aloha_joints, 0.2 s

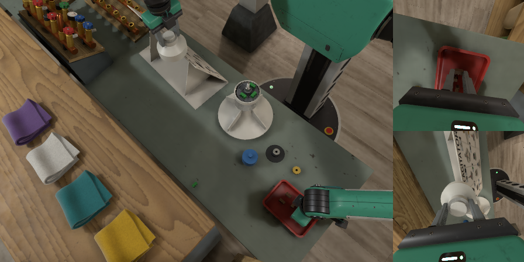R joints 112 68 -99 125 -76 94 -28, 446 -311 363, -1 1 -100, -100 8 1, 51. L joints 79 60 -112 107 -106 62 -35, 496 345 43, -1 0 -100, 100 6 -1, 21. Torso joints 658. Camera 757 266 1076, -19 -35 -92, -72 68 -11
[1.384, 1.051, -1.957, 1.871, -1.844, 1.088, -0.605, 0.19, 1.959, 1.180, -1.734, 2.185, -1.329, 1.646, -0.491, 0.47, 0.658]

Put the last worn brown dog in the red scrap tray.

[1.365, 1.035, -1.972, 1.847, -1.858, 1.059, -0.602, 0.32, 1.960, 1.180, -1.733, 2.186, -1.328, 1.647, -0.491, 0.38, 0.658]
